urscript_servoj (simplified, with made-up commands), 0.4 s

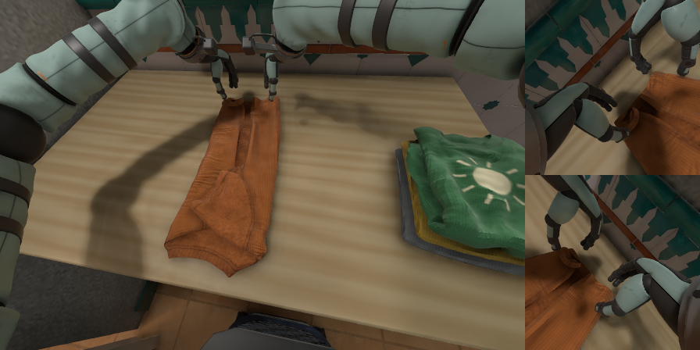R joints 132 26 -101 56 119 -59 63, 715 85 850, -10 15 -98, 96 26 -5, 42, tips 13 12 104, 18 67 106, 4 67 105. L joints 102 63 -59 79 104 -79 54, 722 194 844, -9 -14 -99, -98 20 6, 42, tips 13 -12 104, 18 -66 106, 3 -67 105. Torso joints 63. Base. Head 10 33. Camera 290 17 1125, 53 14 -83, 16 -99 -7
right: servoj([2.3112, 0.4566, -1.7637, 0.9701, 2.0689, -1.0269, 1.1055])
right: rq_move(121)
right: set_thumb([0.013, 0.012, 0.104])
right: set_index([0.018, 0.067, 0.106])
right: set_middle([0.004, 0.067, 0.105])
left: servoj([1.7725, 1.0960, -1.0362, 1.3762, 1.8119, -1.3868, 0.9488])
left: rq_move(122)
left: set_thumb([0.013, -0.012, 0.104])
left: set_index([0.018, -0.066, 0.106])
left: set_middle([0.003, -0.067, 0.105])
set_torso([0.063])
set_base([0.000, 0.000, 0.0000])
set_head([0.1737, 0.5764])

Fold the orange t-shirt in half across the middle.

right: servoj([2.2852, 0.3884, -1.7550, 0.8354, 2.0834, -1.0531, 1.0982])
right: rq_move(119)
right: set_thumb([0.013, 0.012, 0.105])
right: set_index([0.018, 0.068, 0.106])
right: set_middle([0.004, 0.068, 0.105])
left: servoj([1.7726, 1.0887, -1.0311, 1.3566, 1.8273, -1.3886, 0.9297])
left: set_thumb([0.012, -0.011, 0.104])
